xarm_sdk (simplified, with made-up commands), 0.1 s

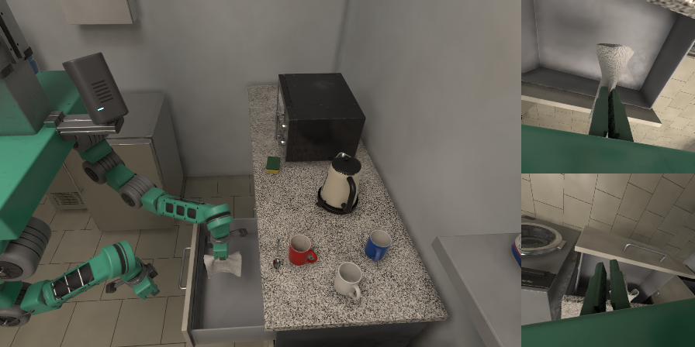R 246 -198 994, 17 11 -98, -54 84 0, 9. L 452 -58 940, -1 1 -100, 0 -100 -1, 4. Base. Camera 535 -684 1953, 6 73 -69, 100 -7 1
right.set_servo_cartesian([245.6, -197.9, 994.4, -179.9, 11.8, -147.1])
right.set_gripper_position(70)
left.set_servo_cartesian([451.7, -58.4, 939.6, -179.5, 0.8, 0.1])
left.set_gripper_position(33)
base.move(0.0, 0.0, 0.0)

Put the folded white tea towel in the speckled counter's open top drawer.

right.set_servo_cartesian([238.8, -174.0, 971.9, -180.0, 12.2, -145.7])
right.set_gripper_position(76)
left.set_servo_cartesian([455.1, -62.4, 878.2, -179.8, 0.3, 0.2])
left.set_gripper_position(0)
base.move(0.1, 0.2, 0.0)
